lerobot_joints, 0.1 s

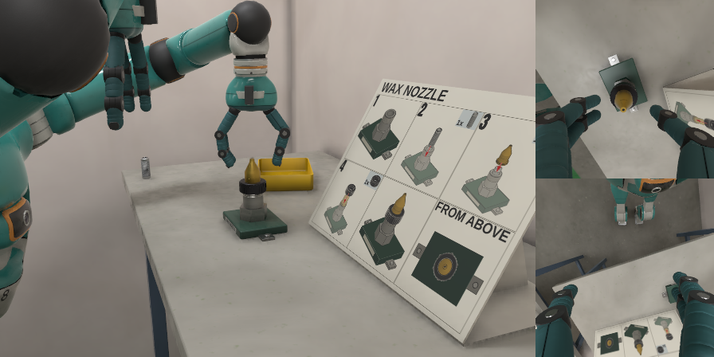R joints 139 57 -52 107 127 -115 4, 361 -89 259, 0 0 -100, 0 100 0, 126, tips 0 -75 146, 12 74 147, -12 74 147. L joints 129 63 -72 92 107 -102 -129, 530 153 133, 0 0 -100, 99 -15 -1, 67, tips 0 44 146, 12 -41 147, -12 -41 147. Torso joints 347. Base. Camera 491 -750 342, 7 96 -27, 100 -8 -2
{"right_j1.pos": 139.3, "right_j2.pos": 57.3, "right_j3.pos": -52.1, "right_j4.pos": 106.6, "right_j5.pos": 126.9, "right_j6.pos": -115.2, "right_j7.pos": 4.4, "right_grip.pos": 100, "right_thumb_x.pos": 0.0, "right_thumb_y.pos": -74.9, "right_thumb_z.pos": 145.6, "right_index_x.pos": 11.5, "right_index_y.pos": 73.6, "right_index_z.pos": 146.7, "right_middle_x.pos": -11.5, "right_middle_y.pos": 73.6, "right_middle_z.pos": 146.7, "left_j1.pos": 128.9, "left_j2.pos": 63.3, "left_j3.pos": -72.5, "left_j4.pos": 92.2, "left_j5.pos": 107.2, "left_j6.pos": -101.9, "left_j7.pos": -128.6, "left_grip.pos": 53, "left_thumb_x.pos": 0.0, "left_thumb_y.pos": 43.6, "left_thumb_z.pos": 145.8, "left_index_x.pos": 11.5, "left_index_y.pos": -40.9, "left_index_z.pos": 146.5, "left_middle_x.pos": -11.5, "left_middle_y.pos": -40.9, "left_middle_z.pos": 146.5, "t1.pos": 347.5, "forward.pos": 0.0, "left.pos": 0.0, "turn_left.pos": 0.0}

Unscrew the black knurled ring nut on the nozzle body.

{"right_j1.pos": 139.2, "right_j2.pos": 57.4, "right_j3.pos": -52.1, "right_j4.pos": 106.7, "right_j5.pos": 126.9, "right_j6.pos": -115.1, "right_j7.pos": 4.4, "right_grip.pos": 100, "right_thumb_x.pos": 0.0, "right_thumb_y.pos": -74.9, "right_thumb_z.pos": 145.6, "right_index_x.pos": 11.5, "right_index_y.pos": 73.6, "right_index_z.pos": 146.8, "right_middle_x.pos": -11.5, "right_middle_y.pos": 73.6, "right_middle_z.pos": 146.8, "left_j1.pos": 125.5, "left_j2.pos": 63.5, "left_j3.pos": -71.7, "left_j4.pos": 94.3, "left_j5.pos": 104.9, "left_j6.pos": -100.1, "left_j7.pos": -147.3, "left_grip.pos": 43, "left_thumb_x.pos": 0.0, "left_thumb_y.pos": 39.6, "left_thumb_z.pos": 145.8, "left_index_x.pos": 11.5, "left_index_y.pos": -28.8, "left_index_z.pos": 146.5, "left_middle_x.pos": -11.5, "left_middle_y.pos": -28.8, "left_middle_z.pos": 146.5, "t1.pos": 347.7, "forward.pos": -0.1, "left.pos": 0.0, "turn_left.pos": 0.0}
